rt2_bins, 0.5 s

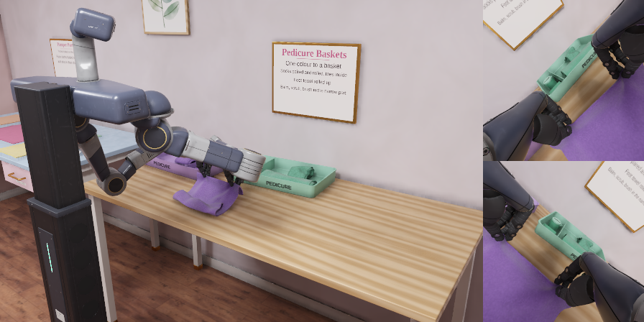R 572 -101 92, 13 2 -99, 99 7 13, 0, tips 15 37 125, 25 50 126, 5 52 126, -13 47 122, -28 49 109. L 588 59 91, 12 -4 -99, -95 27 -13, 0, tips 15 -36 125, 22 -50 125, 3 -49 126, -13 -47 122, -27 -49 109. Base. Camera -721 -1155 751, 75 58 -32, 61 -79 -2

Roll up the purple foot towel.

0 129 129 135 128 125 131 255 128 128 128 128 128 128 128 128 128 128 128 128 128 128 128 127 129 135 127 125 131 254 128 128 128 128 128 128 128 128 128 128 128 128 128 128 128 128 128 128
